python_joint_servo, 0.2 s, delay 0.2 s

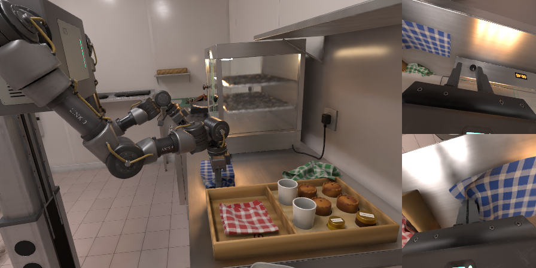R joints 24 -9 -17 73 3 -98 23, 547 -86 14, 1 3 -100, 12 99 3, 2. L joints 1 -7 3 121 -2 -86 -10, 511 230 122, 59 -7 -81, 12 99 0, 33. Torso joints 944. Base. Camera 363 -861 456, 16 94 -30, 98 -19 -7
right.servo_j([0.424, -0.160, -0.300, 1.281, 0.055, -1.712, 0.406])
right.gripper.move(0.002)
left.servo_j([0.025, -0.119, 0.052, 2.104, -0.029, -1.504, -0.180])
left.gripper.move(0.033)
torso.move(0.944)
base.move(0.000, 0.000, 0.000)

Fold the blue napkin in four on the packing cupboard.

right.servo_j([0.421, -0.158, -0.297, 1.302, 0.054, -1.730, 0.403])
right.gripper.move(0.005)
left.servo_j([0.025, -0.118, 0.051, 2.106, -0.029, -1.505, -0.179])
